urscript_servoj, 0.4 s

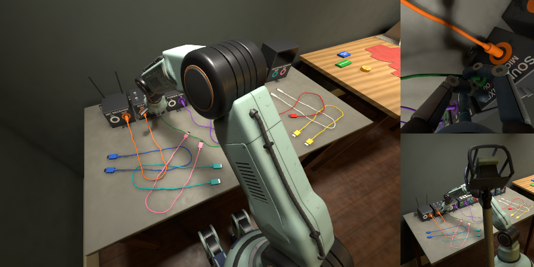R joints -15 32 82 -15 33 27, 630 143 43, 39 0 -92, 92 -2 39, 16, tips 0 29 103, 7 -5 128, -9 -4 128. Torso joints 166. Base. Camera 49 180 589, 56 -25 -79, -41 -91 0
servoj([-0.2582, 0.5577, 1.4369, -0.2700, 0.5818, 0.4651])
rq_move(227)
set_thumb([0.000, 0.029, 0.103])
set_index([0.007, -0.005, 0.128])
set_middle([-0.009, -0.004, 0.128])
set_torso([0.166])
set_base([0.000, 0.000, 0.0000])

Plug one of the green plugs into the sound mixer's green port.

servoj([-0.2599, 0.5454, 1.4582, -0.2750, 0.5747, 0.4723])
rq_move(250)
set_thumb([0.000, 0.018, 0.115])
set_index([0.009, 0.005, 0.133])
set_middle([-0.010, 0.002, 0.133])
